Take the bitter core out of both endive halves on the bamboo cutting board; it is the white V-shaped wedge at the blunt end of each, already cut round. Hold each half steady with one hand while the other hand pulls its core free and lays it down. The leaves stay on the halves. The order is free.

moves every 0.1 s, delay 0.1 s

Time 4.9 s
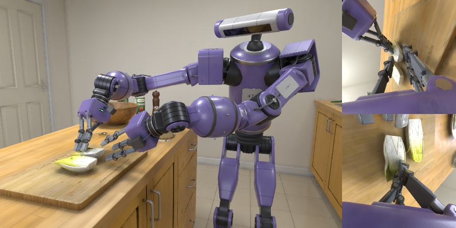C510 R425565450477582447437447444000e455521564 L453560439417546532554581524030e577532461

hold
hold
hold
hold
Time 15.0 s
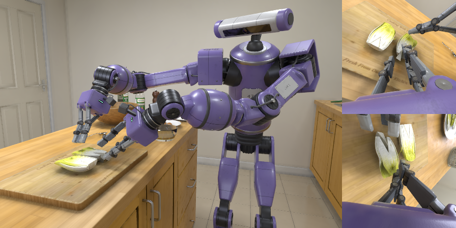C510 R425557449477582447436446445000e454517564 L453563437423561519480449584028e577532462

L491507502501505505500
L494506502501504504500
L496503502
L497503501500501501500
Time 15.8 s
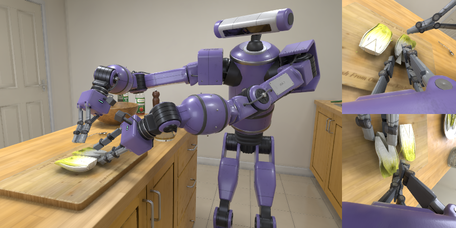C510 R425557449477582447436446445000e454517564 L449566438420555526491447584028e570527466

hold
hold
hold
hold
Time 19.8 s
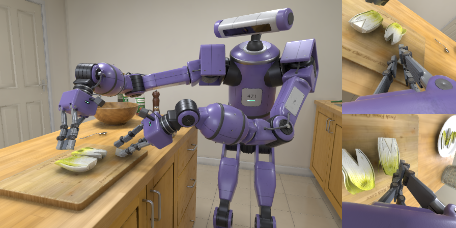C510 R423556427488584447448449431000e455519539 L463566450418554518482446582013e592552464

hold
hold
hold
hold
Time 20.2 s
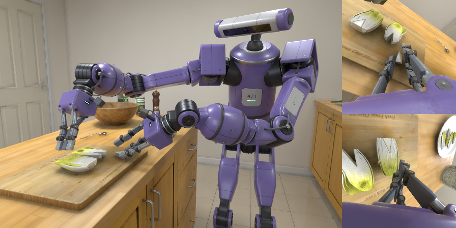C510 R423556427487584447449448431000e454519539 L463566450418554518482446582027e592552464

hold
hold
L504496499495503501506
L509490498490505502500
L512483496485508503500
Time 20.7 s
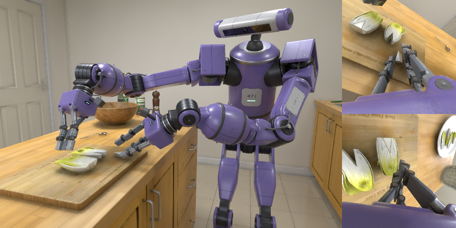C510 R423556427487584447448448431000e454519539 L464565450418555517485450585027e592552464

L511480494481510504500
L506479488478512505500
L501481482475514505500
L496487478472515505500
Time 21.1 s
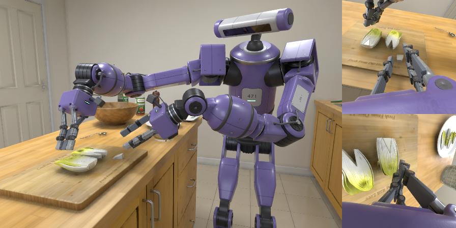C510 R423556427487584447448448432000e454519539 L468556446417555513502479598033e597549458

L492493477470516506500
L490497476468516507500
L490500476466517508500
L490504476465519508500e495492497
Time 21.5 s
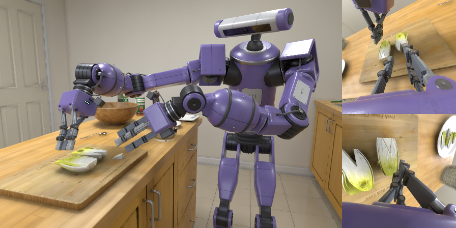C510 R423556427487584447449448432000e454519539 L464554434415552507528533590033e596539452

L490506477464519508500e494494500
L491506480467517507500e494494500
L493504483472514506500e495495501
L496505488479510504500
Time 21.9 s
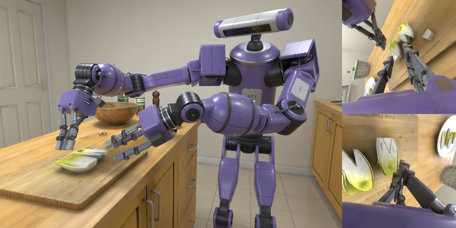C510 R423556427487584447449448432000e454519539 L461556426413548505542570558033e594537451

L497503492485507503500
L498502496492504502500
hold
hold
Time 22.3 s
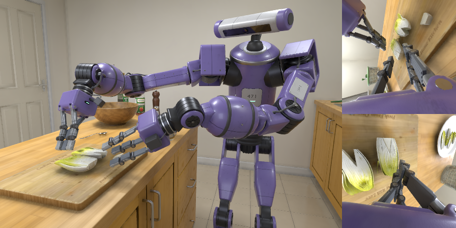C510 R423556427487584447448448432000e454519539 L460557423411546505544581540033e592536452

hold
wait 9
R500506501 L498501500
R501513502 L496501500499501500500
R501517502500501500500 L493502501498501500500
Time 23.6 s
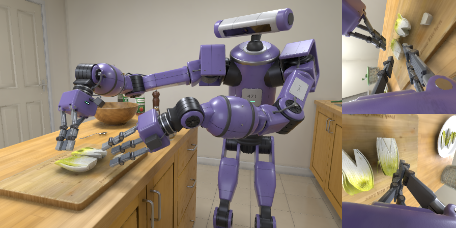C510 R423556427487584447448448432000e454519540 L460557423411546505544580540033e592536452

R500515501 L491503501498501500500
R499514501500501500500 L491504502497502500500
R498513501 L492503501
R498512501 L492502501498501500500
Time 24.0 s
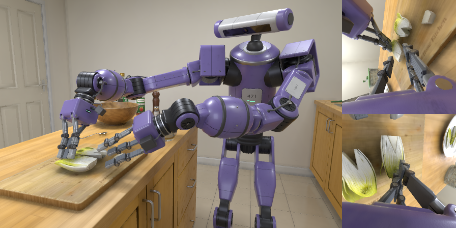C510 R423563427486584447448448432000e455522541 L456559423412546505545582536033e588534454

R498512501e502508499 L493502500498501500500
R498514502 L495502499
R499515502 L495502500
R499516502 L496502499499500500500
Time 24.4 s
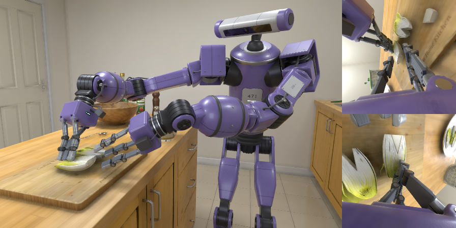C510 R423564427487582445448447433000e455524541 L454559424412546505545583533033e584533456

hold
L499501498500500500500
hold
hold
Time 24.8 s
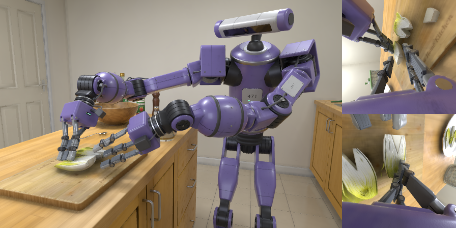C510 R423564427487582444447447434000e455524542 L453559424411546505545583533033e584533456

R498515501
L497502499
L497502498
hold
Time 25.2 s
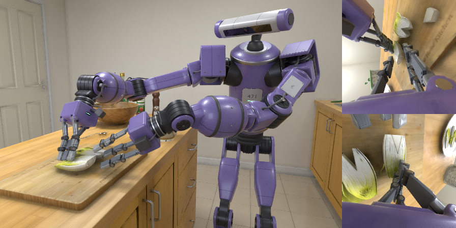C510 R423564427487582444447447434000e455524541 L453559423411546505545583533033e583533456

L498501498
hold
hold
hold
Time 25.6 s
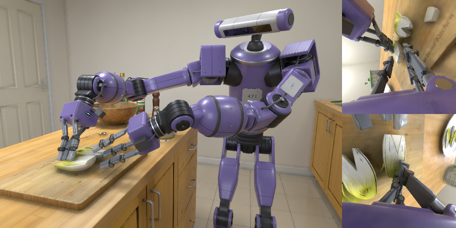C510 R423564427487582444447447434000e455524541 L453559423411546505545583533033e583532456

hold
hold
hold
hold
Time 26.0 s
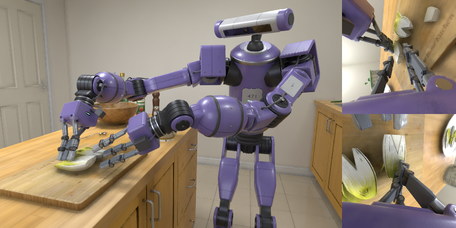C510 R423564427487582444447447434000e455524541 L453559423411546505545583533033e583532456

hold
L490506498
L483509498500501500500
L482509500
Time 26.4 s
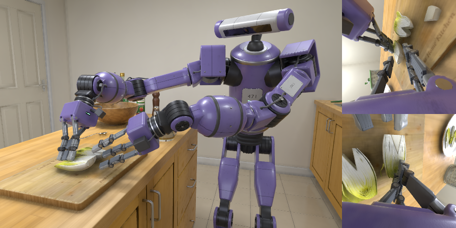C510 R423564427486582445447447434000e455524541 L450560423411546505545583533033e578529459

L487508500
L491506500
L493505499
hold
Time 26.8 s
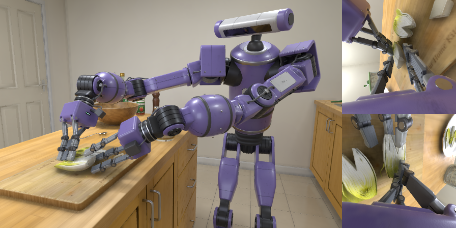C510 R423564427487582444447447434000e455524541 L446563423411546506545583532033e572525463

hold
L498503499
L498503499500500499480
hold
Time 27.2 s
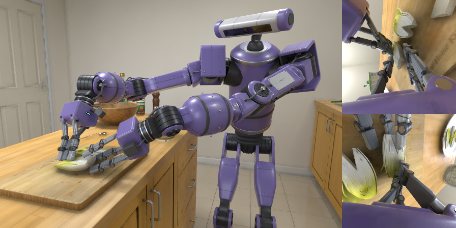C510 R423564427487582444447447434000e455524541 L445563423411546506545583532033e570524465

hold
hold
hold
hold
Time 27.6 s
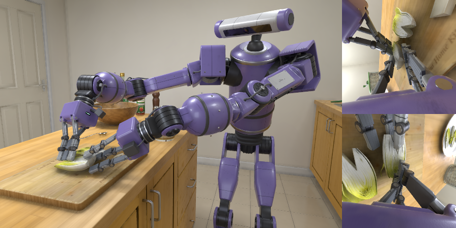C510 R423564427487582444447447434000e455524541 L445563423412547506546583532022e570523465

L499501499
L500501498
L502500498
L504500496
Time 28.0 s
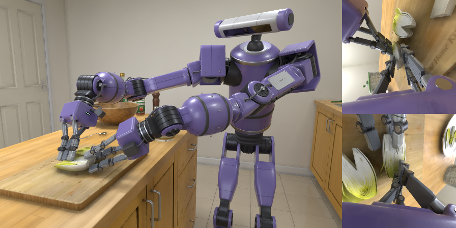C510 R423564427487582445447447434000e455524541 L445563423412547506546583532021e570524464

L507501495
L509501495
L508501496
L510501495
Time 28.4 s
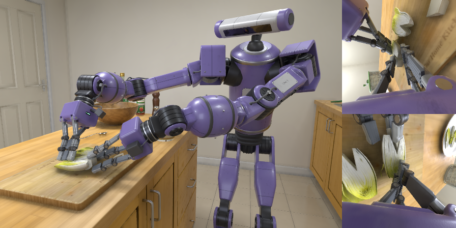C510 R423564427487582445447447434000e455524541 L449563422412547506546583532021e575528461

L513501494
L514500494
L511500495
L506501497
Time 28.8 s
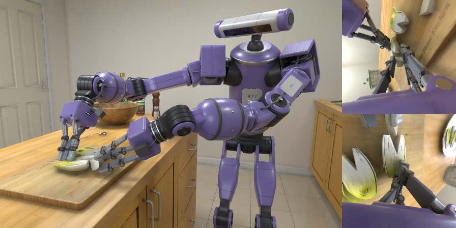C510 R423564427487582444447447434000e455524541 L455562420412547505546583532021e583532456

hold
hold
hold
R499510502 L498499497508494500500
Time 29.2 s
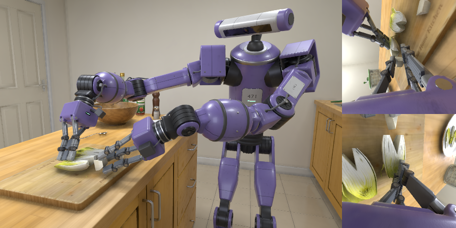C510 R423564427487582444447447434000e455524541 L457562420412547506546583532021e585534455

R499505502 L497496495517486500500
R499499501 L497495493524479500500
R499494501502500500500 L498493493529475500500e505504499
R500489500 L498494491531474500500e500502502
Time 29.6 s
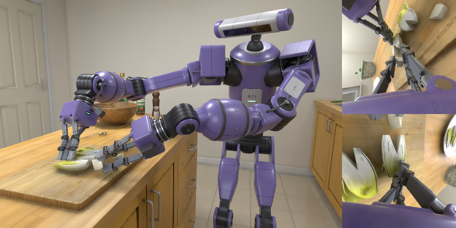C510 R423564428487583446447448433000e455523541 L456561418411545499537573558021e587534454

R501486500 L496495490530474500500e494499504
R503485502 L496499490529475499500
R503482504 L495502490528476499500
R505481506 L495504491527476500500
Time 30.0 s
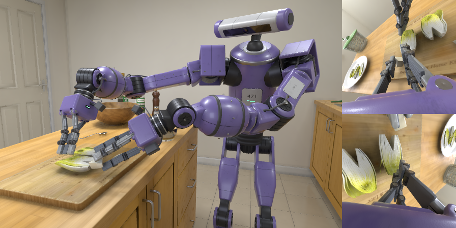C510 R424557428487584447447449432000e454519542 L454559413414549485502533595021e584533456

R508483508 L496505492526477500500
R509484509 L496507492525478500500
R511486509 L496508493524479499500
R512488511e499494512 L497508494522481499500
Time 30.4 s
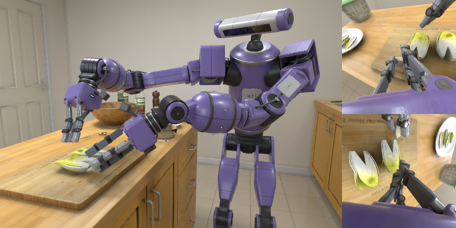C510 R426550431487584447447448432000e453515545 L453561410419555478472498596021e579531459

R512488512 L498508495520482500500
R512489512 L499508497517485500500
R513491512 L500507498513488500500
R511493510 L500505499509492499500
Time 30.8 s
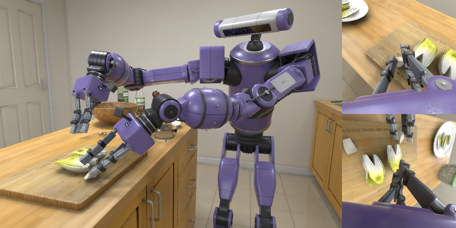C510 R432545437486584447447448432000e453511551 L452564408425562475449470581021e572525463

R507496507 L500503499505495500513
R503499503 L500503499502498500500
hold
hold
